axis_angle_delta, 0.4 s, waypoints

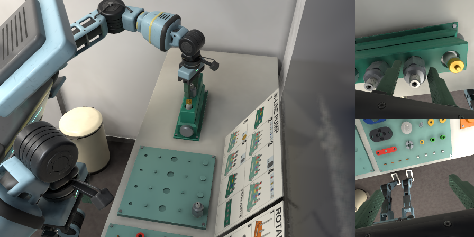R 423 -280 378, 0 0 -100, 0 -100 0, 110. L 543 448 132, 0 1 -100, -39 -92 -1, 46. Base. Camera 675 -589 982, -13 71 -69, 99 17 -1

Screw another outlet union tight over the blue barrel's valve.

right position: 0.0 0.0 0.0; rotation: 0.98 0.16 0.07 0.3
left position: 0.0 0.0 0.0; rotation: 0.00 -0.01 1.00 51.9
base: 0.0 0.0 0.0
